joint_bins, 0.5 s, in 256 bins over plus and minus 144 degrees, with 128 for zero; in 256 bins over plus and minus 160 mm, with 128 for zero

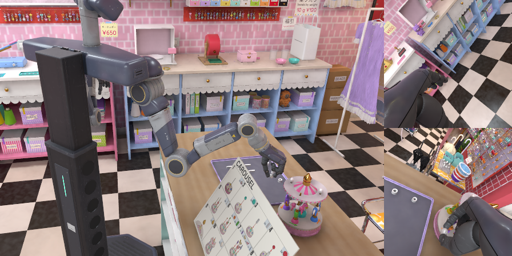R joints 87 33 -15 92 16 -87 -8, 246 -668 150, 0 0 -100, 51 -86 0, 3, tips 15 33 124, 16 59 125, 6 44 70, -10 41 61, -21 40 56. L joints 21 27 11 122 1 -112 -9, 411 368 218, 0 0 -100, -92 -39 1, 96, tips 15 12 123, 21 -106 124, 4 -106 125, -13 -107 122, -28 -104 102. Torso joints 617. Base. Camera -817 -964 858, 76 47 -44, 54 -84 3

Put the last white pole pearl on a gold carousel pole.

125 136 130 124 118 124 144 0 128 128 128 128 128 128 128 128 128 128 128 128 128 128 128 128 128 128 128 128 128 128 255 128 128 128 128 128 128 128 128 128 128 128 128 128 128 128 128 128 128 128
